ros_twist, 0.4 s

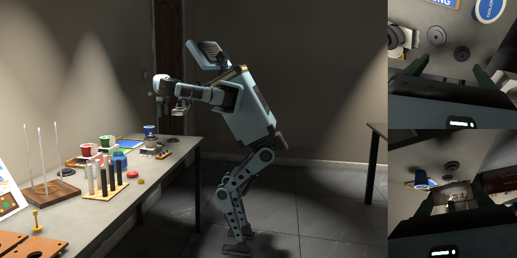R 462 -128 187, 2 77 -64, -100 0 -3, 84. L 508 129 200, 0 0 -100, 0 -100 0, 106. Base. Camera -261 1985 533, 28 -94 -21, -96 -28 -1

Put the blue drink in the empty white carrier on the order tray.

right_twist: {linear: {x: 0.000, y: 0.000, z: 0.000}, angular: {x: 0.00, y: 0.00, z: 0.00}}
right_gripper: {position: 0.081}
left_twist: {linear: {x: 0.212, y: -0.106, z: -0.108}, angular: {x: 0.00, y: 0.00, z: 0.00}}
left_gripper: {position: 0.106}
cmd_vel: {linear: {x: 0.000, y: 0.000}, angular: {z: 0.000}}
